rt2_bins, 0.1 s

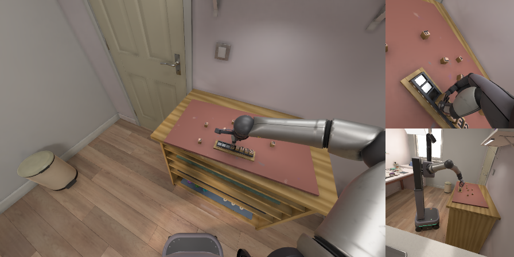R 501 -193 914, -17 3 -98, 91 -37 -17, 7, tips 13 25 104, 13 52 105, 6 37 53, -8 36 47. Base. Head 0 48. Camera 130 -2 1432, 67 0 -74, 0 -100 0

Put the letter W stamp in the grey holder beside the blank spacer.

0 128 128 128 129 129 128 255 128 128 128 128 128 128 128 128 128 128 128 128 128 128 128 128 128
